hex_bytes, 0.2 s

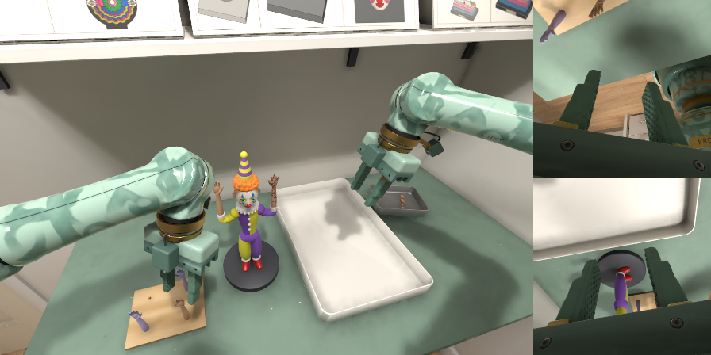R 215 340 390, -23 97 -3, 28 4 -96, 44. L -149 401 205, -13 95 -29, 92 1 -39, 42. Base. Camera 599, 0 61 79, 100 0 0

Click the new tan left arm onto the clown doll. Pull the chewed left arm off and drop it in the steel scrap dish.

6418A07D881E7238EE99A81780A86E8FB761ADA9D5800800800
